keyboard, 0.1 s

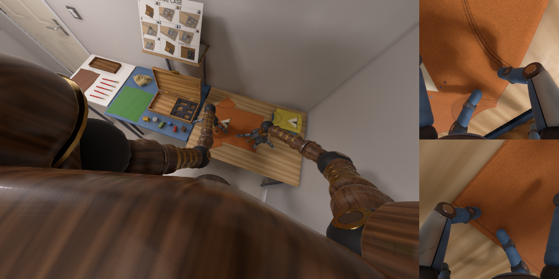R 373 1102 405, 0 100 0, 33 0 94, 49, tips 0 -34 179, 146 0 158, 0 34 179, -146 0 158. L 1 1102 537, 0 100 0, -33 0 -94, 49, tips 0 35 179, 146 0 157, 0 -34 179, -146 0 157. Base. Head 18 69. Camera 1127, 0 93 36, 100 0 0

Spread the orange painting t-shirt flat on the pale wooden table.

R> f1 L> f1
